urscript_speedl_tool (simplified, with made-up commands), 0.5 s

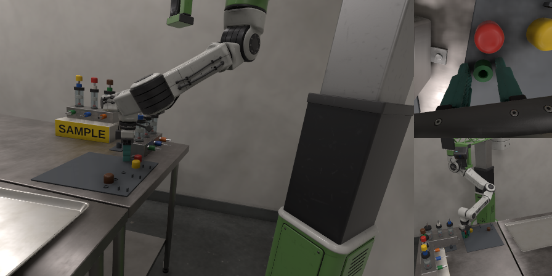R -300 351 910, 0 100 0, 31 0 -95, 37. Base. Camera 373, 3 24 97, 99 -12 0

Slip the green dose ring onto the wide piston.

speedl(in_tool([0.000, 0.000, 0.001, 0.00, 0.00, 0.00]), a=5)
rq_move(207)
set_base([0.000, 0.000, 0.000])
